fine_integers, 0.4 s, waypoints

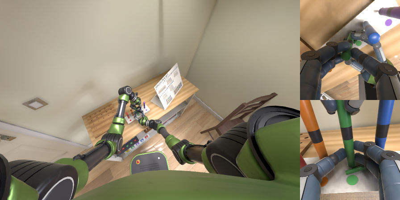R 543 50 65, 88 46 -11, 46 -89 0, 8, tips 0 -13 144, 12 12 146, -12 12 146. L 547 48 140, 2 8 -100, -30 -95 -8, 3, tips 0 8 145, 12 -9 146, -12 -14 147. Base. Camera 103 -11 939, 53 -8 -84, -15 -99 0
54300,4954,6502,-20673,-5104,-18549,774,0,-1275,14424,1151,1184,14647,-1151,1233,14650,54747,4826,14037,-30249,4641,-164,278,0,845,14522,1151,-916,14578,-1152,-1370,14679,0,0,0

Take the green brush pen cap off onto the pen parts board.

54217,4872,6447,-20682,-5082,-18527,0,0,1002,13242,1151,-878,13670,-1152,-758,13677,54718,4823,14650,-30244,4643,-159,0,0,-805,13673,1151,-15,14177,-1152,284,13985,-8,-17,-4
